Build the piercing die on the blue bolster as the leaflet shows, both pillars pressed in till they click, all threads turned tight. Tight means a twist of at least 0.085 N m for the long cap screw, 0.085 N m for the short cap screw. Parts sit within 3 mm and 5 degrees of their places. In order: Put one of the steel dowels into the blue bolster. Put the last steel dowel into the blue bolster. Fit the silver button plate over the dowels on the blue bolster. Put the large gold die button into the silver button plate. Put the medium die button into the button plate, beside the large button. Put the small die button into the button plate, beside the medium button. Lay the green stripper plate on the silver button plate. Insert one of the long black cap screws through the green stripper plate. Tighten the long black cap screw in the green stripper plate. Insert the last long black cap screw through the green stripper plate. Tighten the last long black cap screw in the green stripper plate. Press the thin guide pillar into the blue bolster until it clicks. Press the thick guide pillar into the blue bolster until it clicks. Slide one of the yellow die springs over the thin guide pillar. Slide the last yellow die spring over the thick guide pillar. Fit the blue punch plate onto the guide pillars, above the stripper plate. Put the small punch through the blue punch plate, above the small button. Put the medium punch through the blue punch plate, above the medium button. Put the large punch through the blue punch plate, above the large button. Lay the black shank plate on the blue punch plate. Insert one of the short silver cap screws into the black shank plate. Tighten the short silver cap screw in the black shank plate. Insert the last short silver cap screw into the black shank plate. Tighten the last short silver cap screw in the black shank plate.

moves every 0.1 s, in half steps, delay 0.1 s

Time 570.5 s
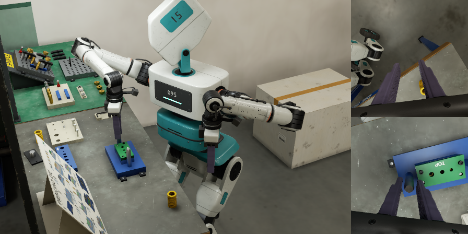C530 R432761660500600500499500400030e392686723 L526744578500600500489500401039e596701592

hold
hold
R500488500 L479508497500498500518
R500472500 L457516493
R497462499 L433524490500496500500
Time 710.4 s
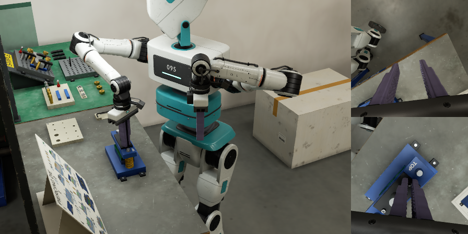C530 R444754632500600500434500425009e399667689 L516715586500600500498500400044e589666590

R500500500500616500500
R500500500500616500500e515474497
R500500500500616500500
R500500500500616500500
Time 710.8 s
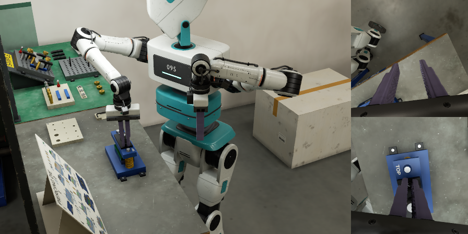C530 R444754632500600500400500503009e401662689 L516715586500600500498500400044e589666590

R500500500500616500500
R500500500500616500500e522468497
R500500500500616500500
R500500500501616502500
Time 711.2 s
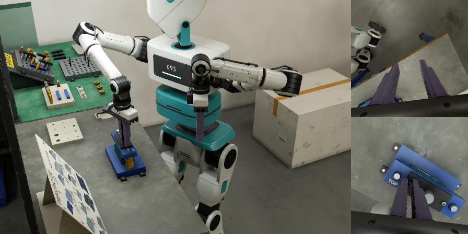C530 R444754632500600500438500578009e405656689 L516715586500600500498500400044e589666590

R500500500501616502500
R500500500500616500500
R500500500500608500500
R500500500500568500500
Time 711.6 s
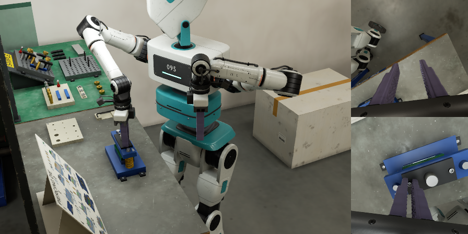C530 R444754632500600500521500598009e410650688 L517715586500600500498500400044e589666590

R500500500500524500500
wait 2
R500500500500500500510
R500500500500500500508
hold
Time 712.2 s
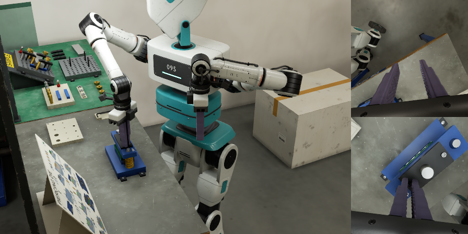C530 R444754632500600500549500587009e412648688 L516715586500600500498500400044e589666590

hold
hold
hold
R500500500500474500500
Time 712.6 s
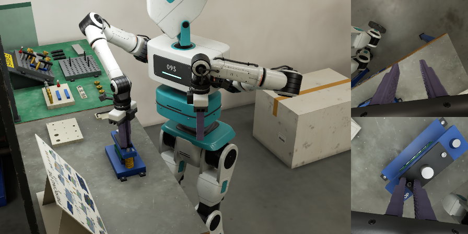C530 R444754632500600500549500587017e412648688 L516715586500600500498500400044e589666590

R500500500500428500500
R500500500500396500500
R498500501500386500500e478526503
R500500500500384500500
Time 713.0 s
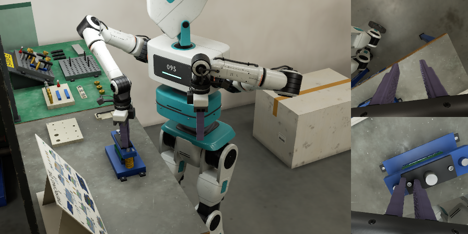C530 R444754632500600500505500600017e409651689 L516715586500600500498500400044e589666590

R500498500500382500500
R500500500500384500500
R500500500500384500500
R502500499500384500500
